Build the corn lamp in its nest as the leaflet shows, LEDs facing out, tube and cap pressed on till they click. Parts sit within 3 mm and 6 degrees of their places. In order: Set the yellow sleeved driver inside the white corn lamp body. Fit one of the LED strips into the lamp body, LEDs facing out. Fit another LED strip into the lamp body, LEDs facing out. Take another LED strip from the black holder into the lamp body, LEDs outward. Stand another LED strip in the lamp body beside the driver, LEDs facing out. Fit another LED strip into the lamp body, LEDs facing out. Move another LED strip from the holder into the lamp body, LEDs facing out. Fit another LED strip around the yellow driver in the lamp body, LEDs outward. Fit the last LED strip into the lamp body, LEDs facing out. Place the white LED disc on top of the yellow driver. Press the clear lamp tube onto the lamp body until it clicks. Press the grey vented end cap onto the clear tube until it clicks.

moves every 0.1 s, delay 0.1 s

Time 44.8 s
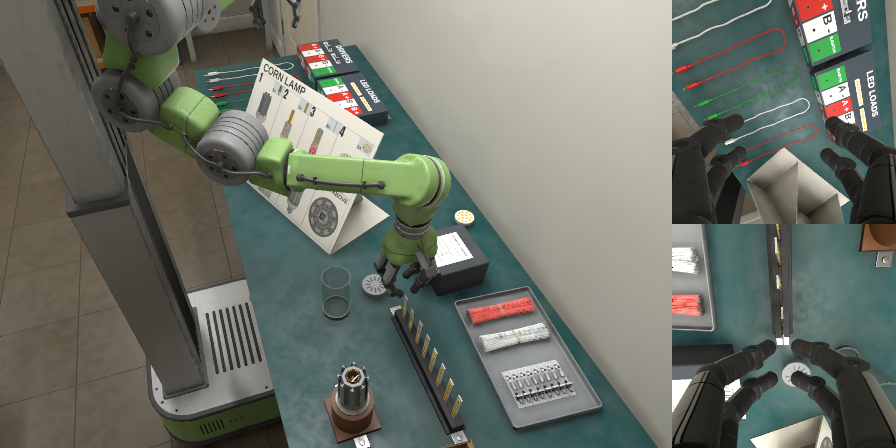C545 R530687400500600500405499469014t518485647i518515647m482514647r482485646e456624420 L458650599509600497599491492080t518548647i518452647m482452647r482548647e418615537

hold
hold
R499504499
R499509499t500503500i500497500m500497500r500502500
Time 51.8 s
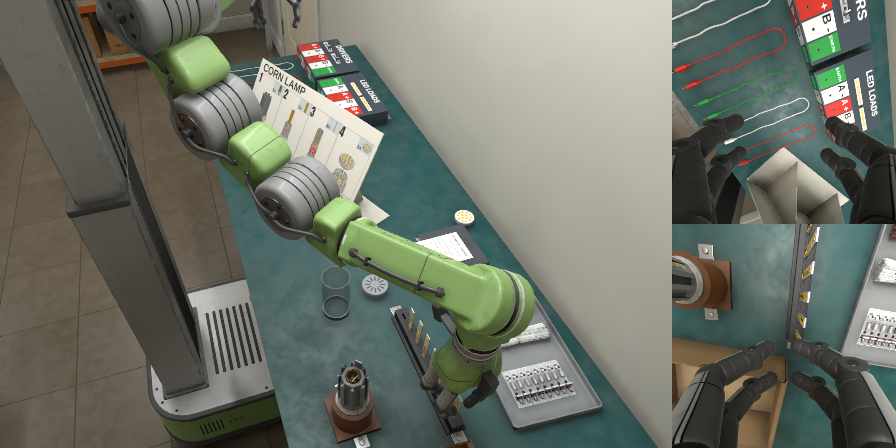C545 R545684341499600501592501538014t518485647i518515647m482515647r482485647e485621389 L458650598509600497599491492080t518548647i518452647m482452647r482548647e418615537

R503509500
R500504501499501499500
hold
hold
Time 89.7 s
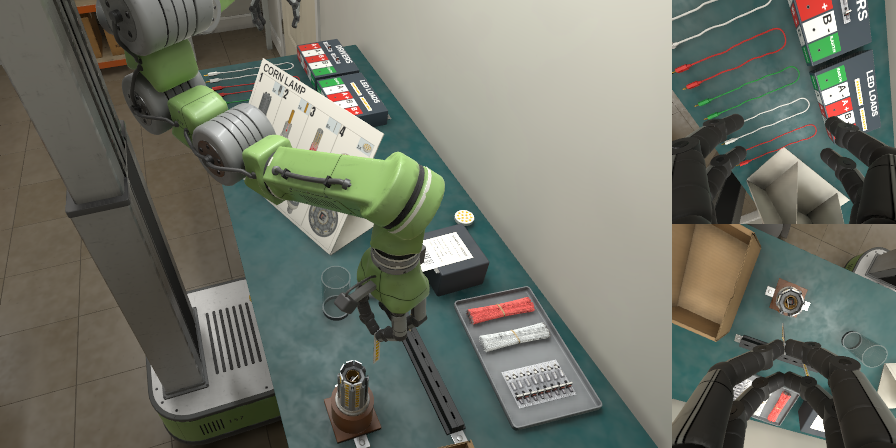C545 R516651354501600500429500571000t518495646i518507646m482505645r482495645e461609404 L458650599509600497599490492080t518548647i518452647m482452647r482548647e418615538

R489507492500481501500e497504499 Le500498500
R495510497500492500500
R498507499
R499502500
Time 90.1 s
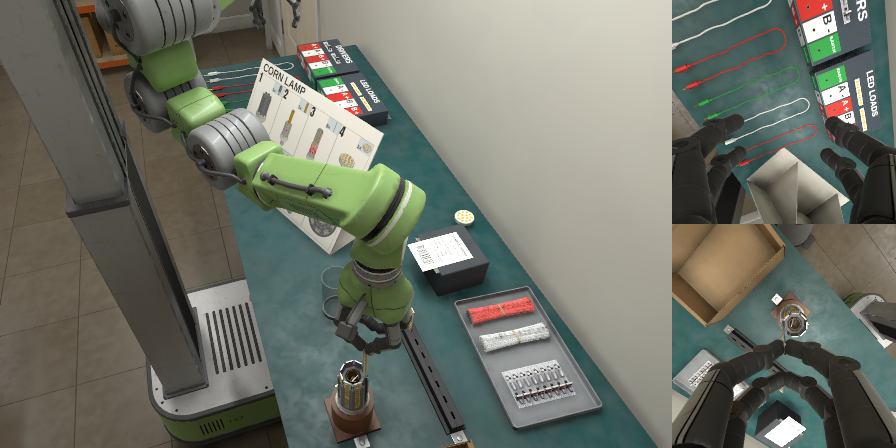C545 R511653350500600500411500545000t518495646i518507646m482505645r482495645e459611403 L458650599509600497599491492080t518548647i518452647m482452647r482548647e418615538

hold
hold
R499504501
R499509502
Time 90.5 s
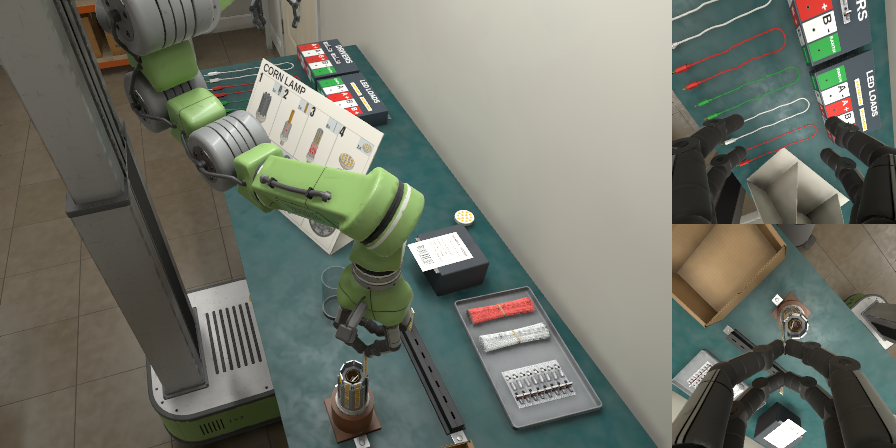C545 R511654350500600500411500545000t518495646i518507646m482505645r482495645e459612403 L458650599509600497599491492080t518548647i518452647m482452647r482548647e418615538

R499511502
R499510501
R499508500
R499507500
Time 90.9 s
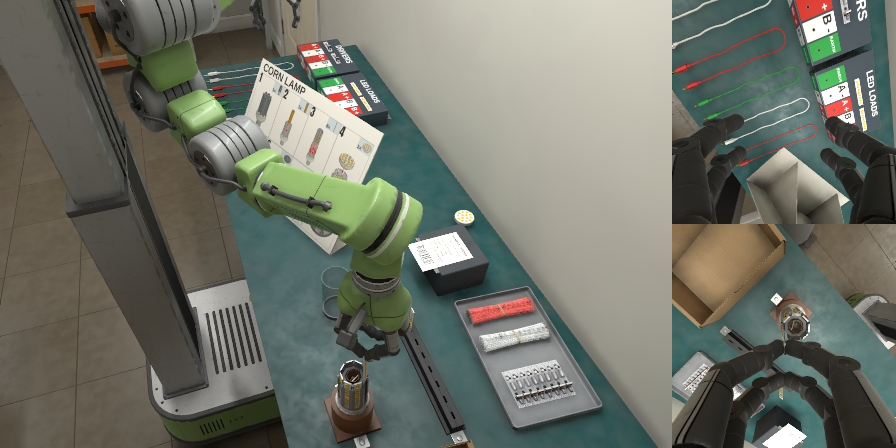C545 R511659350500600500411500545000t518495646i518507646m482505645r482495645e459614404 L458650599509600497599491492080t518548647i518452647m482452647r482548647e418615538

R499504500
hold
hold
R499508499
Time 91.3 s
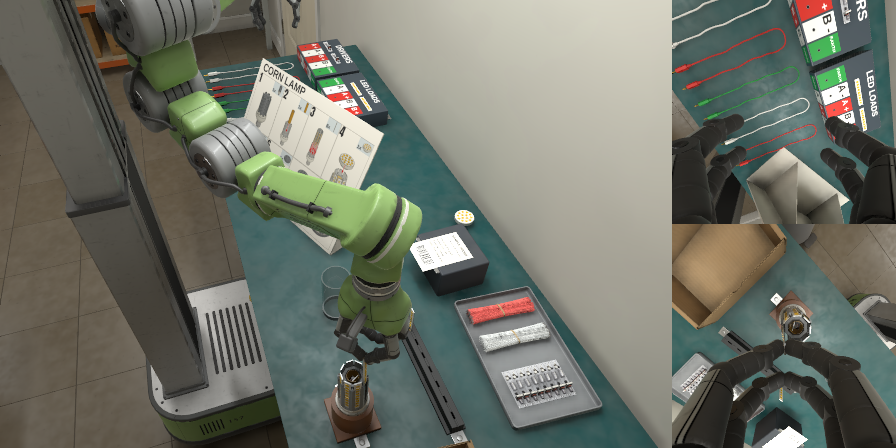C545 R511660350500600500411500545000t518495646i518507646m482505645r482495645e459616404 L458650599509600497599491492080t518548647i518452647m482452647r482548647e418615538

R500518499
R500527500
R500531500t500512494i500482491m500484492r500516492
R499527500t500504498i500494497m500494497r500506497
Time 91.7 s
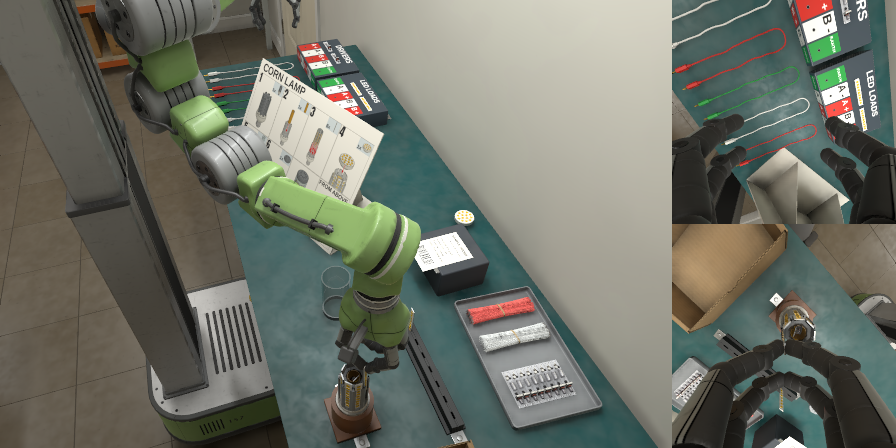C545 R511668350500600500411500545000t518495646i518507646m482505645r482495645e459619404 L458650599509600497599491492080t518548647i518452647m482452647r482548647e418615538

R499518500t500499500i500501500m500501500r500499500
R499508500t500499500i500501500m500501500r500499500
Rt500498500i500501500m500501500r500498500
Rt500498500i500502500m500502500r500498500
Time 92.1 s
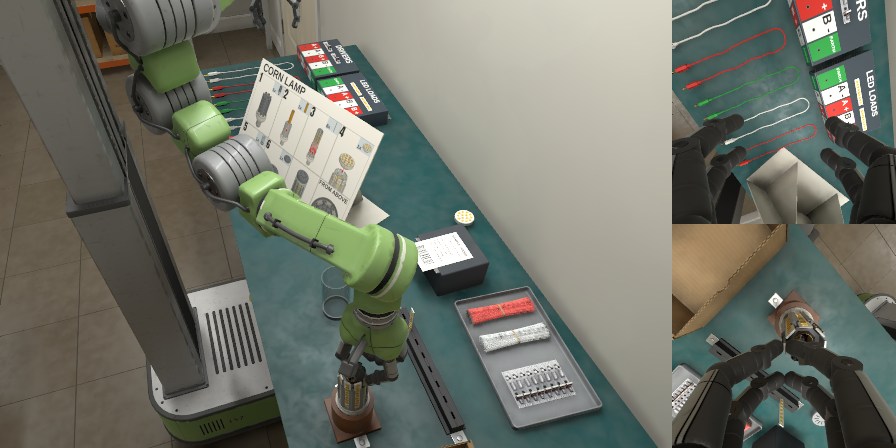C545 R512675350500600500411500545001t518492647i518509647m482507646r482493646e458623405 L458650599509600497599491492080t518548647i518452647m482452647r482548647e418615538

Rt500494500i500505500m500505500r500495500
Rt500494500i500506500m500506500r500494500
Ri500504500m500505501
Rm500504501
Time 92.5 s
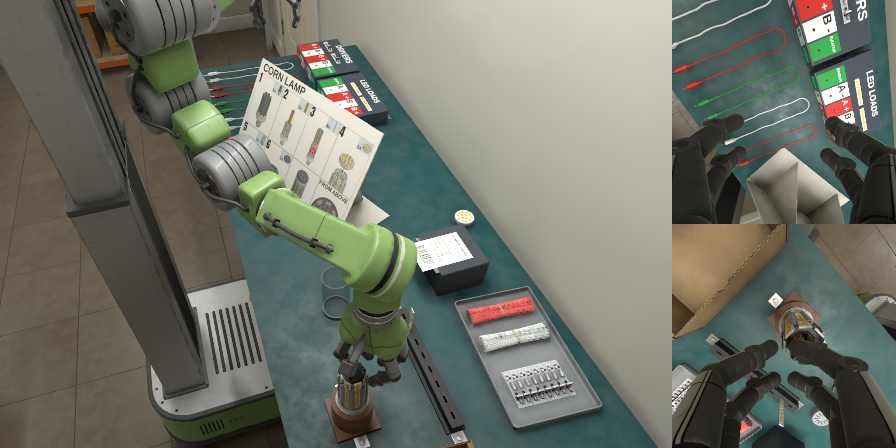C545 R512675350500600500411500545011t518486647i518514647m482512646r482488646e458623405 L458650599509600497599491492080t518548647i518452647m482452647r482548647e418615538

Rt500499500r500498501
hold
hold
hold
R499491500
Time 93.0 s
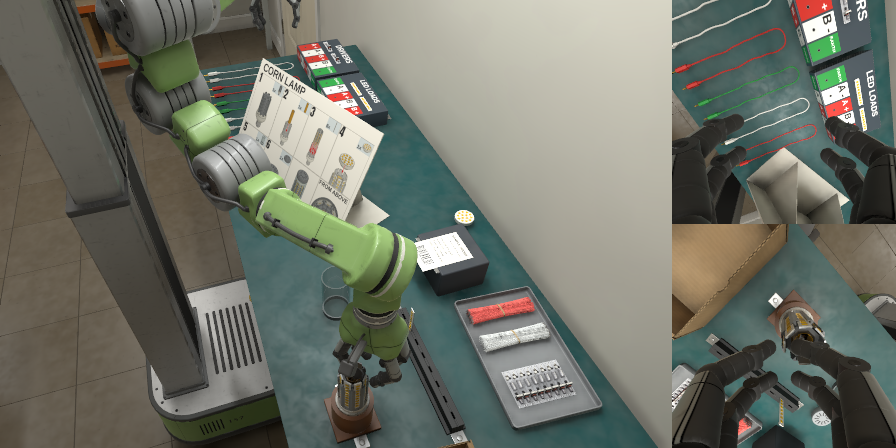C545 R512675350500600500411500545014t518485647i518515647m482515647r482485647e458623405 L458650599509600497599491492080t518548647i518452647m482452647r482548647e418615538

R500483503500499500500
R508485518500491500500
R517496536500481500500
R523510548500475500500
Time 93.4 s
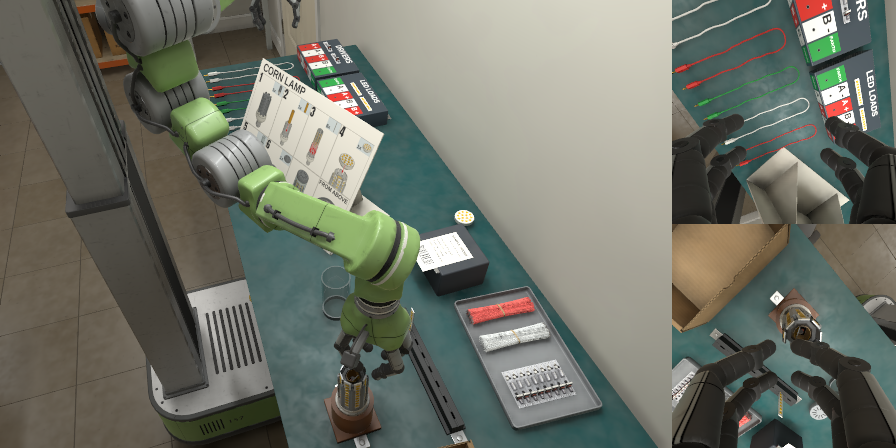C545 R513671353500600500409500541014t518485647i518515647m482515647r482485647e458621406 L458650598509600497599491492080t518548647i518452647m482452647r482548647e418615538

R526521553501472500500
R527527554501471500500
R526527552501472500500
R523525546501475500500
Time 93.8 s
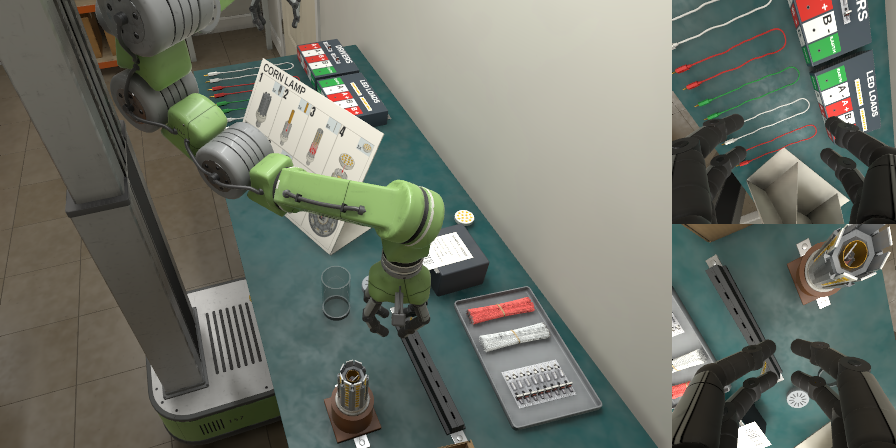C545 R524678374500600500400500503014t518485647i518515647m482515647r482485647e458624413 L458650599509600497599491492080t518548647i518452647m482452647r482548647e418615538

R519520538501479499500
R513514527500485499500
R508509517500490499500
hold
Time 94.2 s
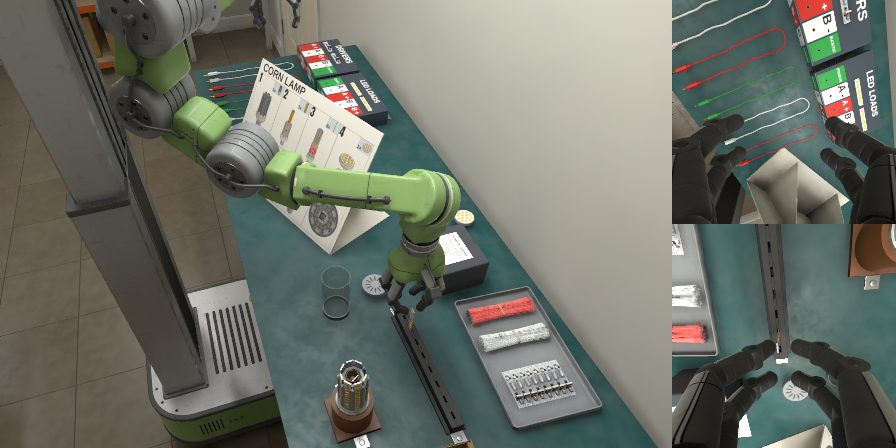C545 R532687390499600500404499473014t518485647i518515647m482515647r482485647e460627417 L458650599509600497599491492080t518548647i518452647m482452647r482548647e418615537

R500500502
hold
hold
R499505499
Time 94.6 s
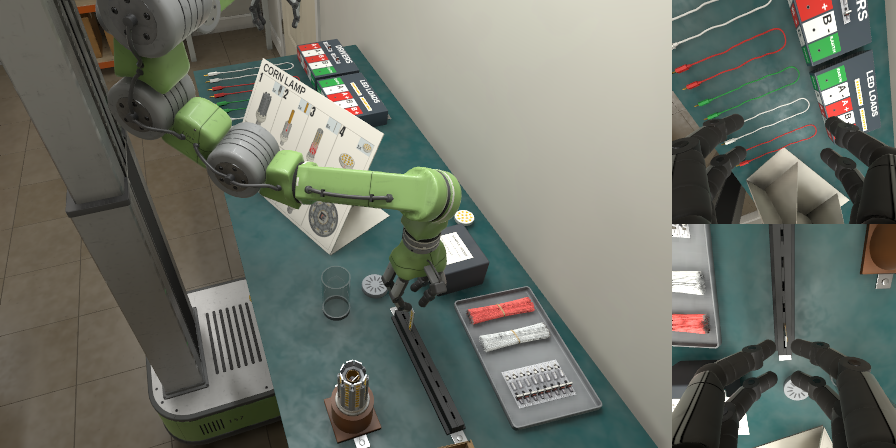C545 R533688393500600500405500469014t518485647i518515647m482515647r482485647e460628418 L458650599509600497599491492080t518548647i518452647m482452647r482548647e418615537

R498510499t500503500i500497500m500497500r500503500
R497512499501500500500t500505500i500495500m500495500r500506500
R498509499t500505500m500495500
R498505499t500505500i500495500m500495500r500506500
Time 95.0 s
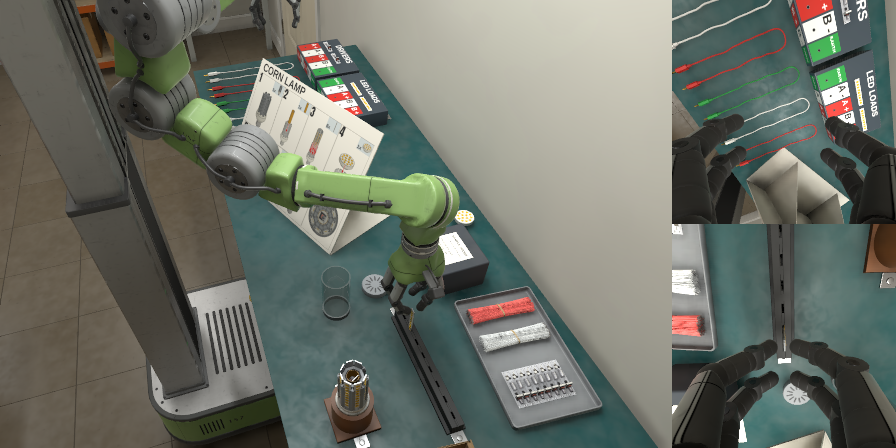C545 R532691392500600500405500469009t518488647i518513647m482513647r482487647e460629418 L458650599509600497599491492080t518548647i518452647m482452647r482548647e418615538

R499501499500500499500t500505500i500495500m500495500r500506500
Rt500505500i500495500m500495500r500505500
Rt500502499i500496498m500496498r500504498
Rt500508495i500487493m500488493r500513493
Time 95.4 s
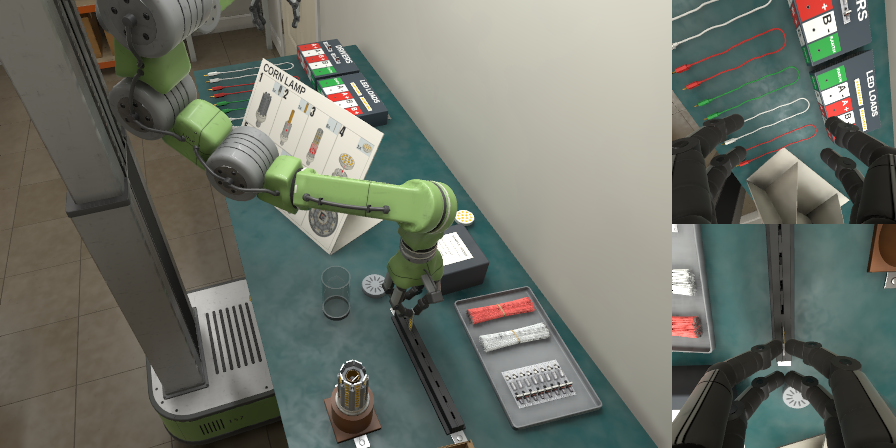C545 R532692392500600501405501469000t518493647i518509647m482508647r482493647e459630418 L458650599509600497599491492080t518548647i518452647m482452647r482548647e418615537

R499498500t500514492i500478488m500480488r500521488
R499491500t500516491i500477487m500477487r500523486
R500483500500502500500
R501477500500510500500r500522487
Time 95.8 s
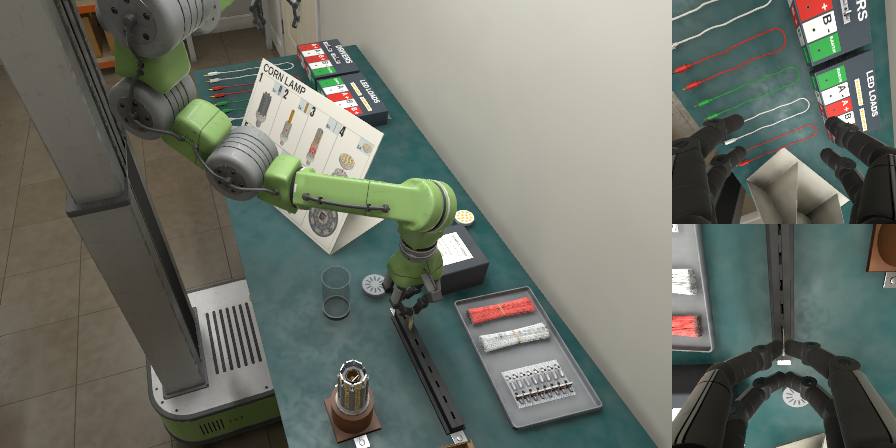C545 R532691392500600501405501469000t518494646i518507646m482506645r482495646e459629418 L458650599509600497599491492080t518548647i518452647m482452647r482548647e418615538

R502474501500521500500
R504471500500536500500
R506469499500546500500
R505470494500551501500
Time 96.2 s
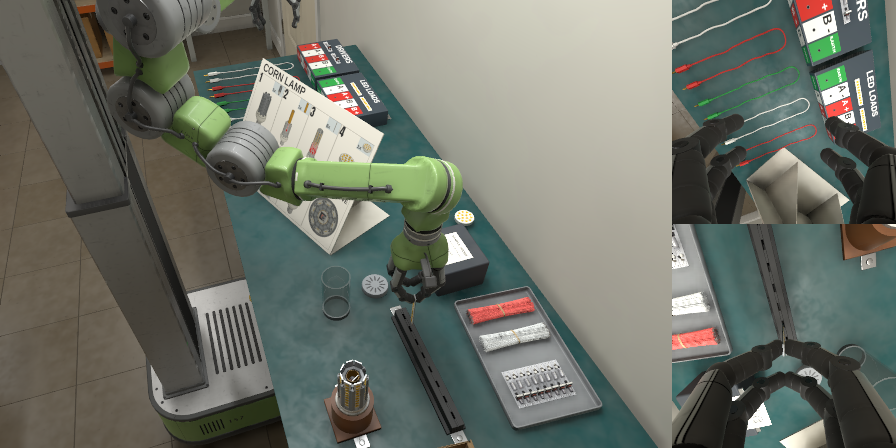C545 R533681392501600500400501498000t518494646i518507646m482506645r482495646e461627418 L458650599509600497599491492080t518548647i518452647m482452647r482548647e418615537

R502473488500552501500
R497476480500553500500e507491492
R492479474500553500500
R486482467500553500500
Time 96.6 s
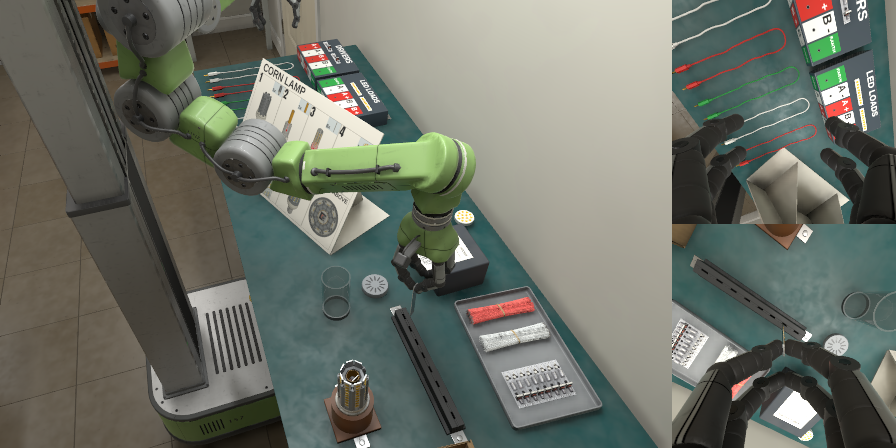C545 R535669388501600500425501567000t518494646i518507646m482506645r482495646e464624415 L458650599509600496599491492080t518548647i518452647m482452647r482548647e418615537

R483484463500552500500
R481484461500552500500
R480485461500552500500
R478485460500552501500
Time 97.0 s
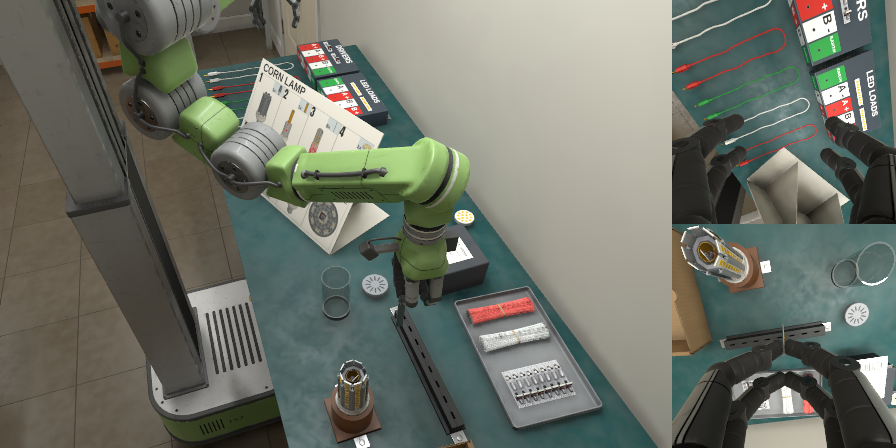C545 R528662373501600500492501600000t518494646i518507646m482506645r482495646e464623410 L458650599509600497599490492080t518548647i518452647m482452647r482548647e418615537

R477485461500552501500
R475485462500552500500
R474486464500550500500
R476487468500545501500
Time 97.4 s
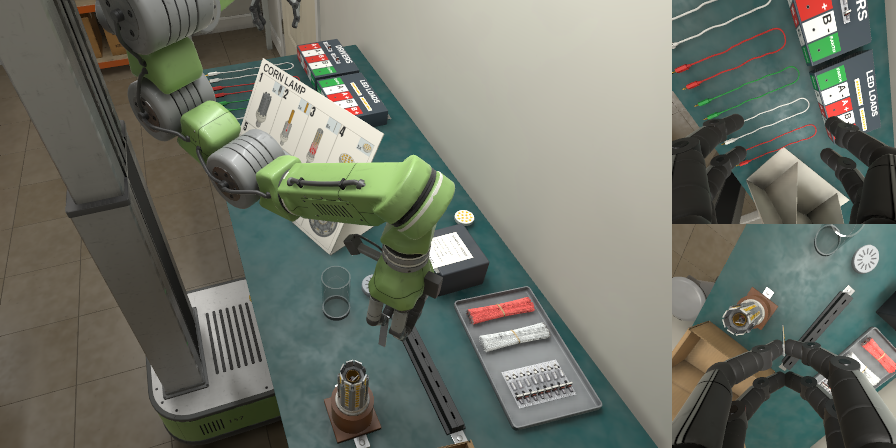C545 R519656357500600500563500578000t518494646i518507646m482506645r482495646e464621403 L458650599509600497599491492080t518548647i518452647m482452647r482548647e418615537

R480490475500536501500
R487497484499524500500
R493504492499513500500
R497505498
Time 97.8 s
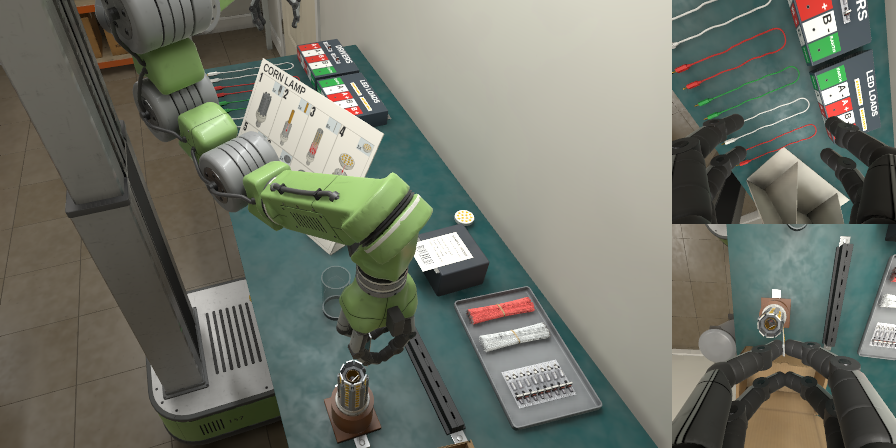C545 R511653346500600500594500535000t518494646i518507646m482506645r482495646e463618399 L458650598509600497599490492080t518548647i518452647m482452647r482548647e418615538

hold
hold
hold
R499504501
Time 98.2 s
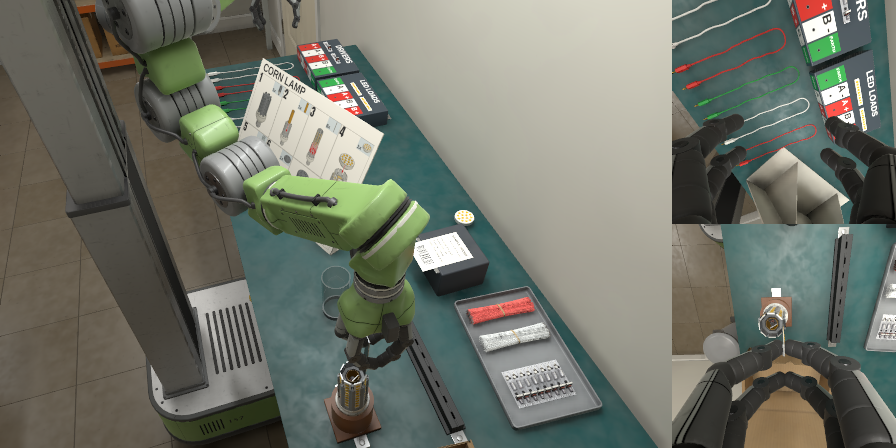C545 R511654345500600499595501531000t518494646i518507646m482506645r482495646e463620398 L458650599509600497599491492080t518548647i518452647m482452647r482548647e418615538

R499508502
R500510501e498505501
R499509500e498503501
R499508500e498502502
